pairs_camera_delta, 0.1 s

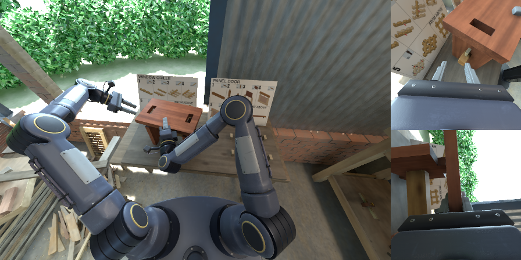R -147 -38 645, -22 -76 61, 0 -63 -78, 24. L -343 -115 727, 68 30 67, 25 76 -60, 44. Base. Camera 719, 0 -62 -78

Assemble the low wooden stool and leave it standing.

R: position x=+0 y=+1 z=+3 rotation rx=+1.4 ry=+0.7 rz=+0.0 grip=-24 | L: position x=+0 y=+0 z=+0
